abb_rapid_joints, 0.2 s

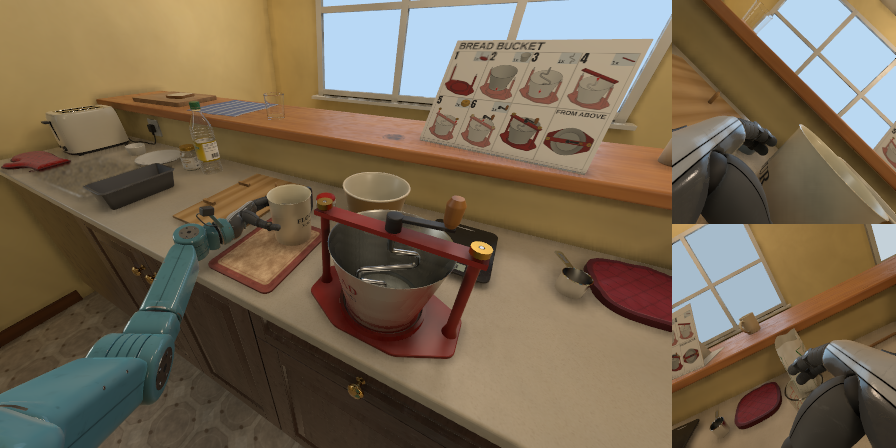R joints 55 126 -71 91 16 51 157, 360 -570 262, 49 79 -37, 85 -52 0, 96, tips 15 -18 119, 21 112 120, 4 113 122. L joints 39 28 19 60 94 -53 11, 659 410 87, 49 -87 -4, -87 -49 0, 96, tips 16 26 115, 21 -119 116, 4 -119 117. Torso joints 281. Base. Head 23 34. Camera 160 35 455, 76 33 -56, 40 -92 0
T_ROB_R: MoveAbsJ [55.1,125.9,-71.1,91.0,16.3,51.3,157.5], vmax, fine, tool0;
T_ROB_R: g_MoveTo 96.0;
T_ROB_R: Set_thumb [15.2,-18.5,119.4];
T_ROB_R: Set_index [20.8,112.3,120.0];
T_ROB_R: Set_middle [3.7,112.7,122.2];
T_ROB_L: MoveAbsJ [39.3,27.6,18.6,59.6,94.1,-53.4,10.6], vmax, fine, tool0;
T_ROB_L: g_MoveTo 96.0;
T_ROB_L: Set_thumb [15.5,26.3,114.7];
T_ROB_L: Set_index [20.8,-119.1,116.5];
T_ROB_L: Set_middle [3.9,-119.3,117.3];
Set_torso [281.0];
Set_base [0.0,0.0,0.0];
Set_head [23.5,33.8];

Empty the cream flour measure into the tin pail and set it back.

T_ROB_R: g_MoveTo 95.9;
T_ROB_R: Set_thumb [14.9,-18.4,119.2];
T_ROB_R: Set_index [20.8,112.7,120.3];
T_ROB_R: Set_middle [3.8,112.2,122.3];
T_ROB_L: MoveAbsJ [39.4,27.6,18.6,59.3,94.1,-53.4,10.2], vmax, fine, tool0;
T_ROB_L: Set_thumb [15.4,27.5,114.4];
T_ROB_L: Set_index [20.9,-119.0,116.6];
T_ROB_L: Set_middle [3.9,-119.8,117.6];
Set_head [23.4,33.8];
